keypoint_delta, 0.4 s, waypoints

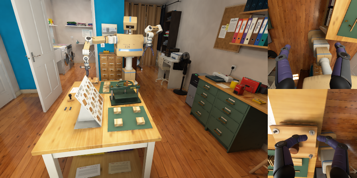R -577 578 1612, 0 100 0, -20 0 98, 24, tips 0 -21 130, 0 20 131. L 199 281 1700, 0 100 0, -94 0 -34, 126, tips 0 75 146, 0 -74 147. Base. Camera 1464, 2 41 91, 100 -5 0

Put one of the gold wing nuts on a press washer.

R500477500501501496499501505i500500500 L500500500 B500500500
